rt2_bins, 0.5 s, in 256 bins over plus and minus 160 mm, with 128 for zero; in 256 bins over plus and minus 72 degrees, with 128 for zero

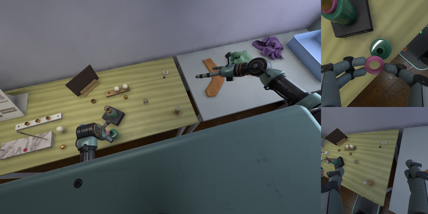R 494 -376 317, 56 47 -68, 32 -88 -35, 126, tips 0 -75 146, 12 74 147, -12 74 147. L 379 244 96, 20 0 -98, -80 -58 -17, 32, tips 0 26 130, 12 -23 131, -12 -23 131. Base. Camera 110 -17 904, 40 -11 -91, -26 -97 0

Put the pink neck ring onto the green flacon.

0 128 128 128 128 128 128 0 128 128 128 128 128 128 128 128 128 130 121 125 128 128 128 221 128 128 128 128 128 128 128 128 128 128 128 128
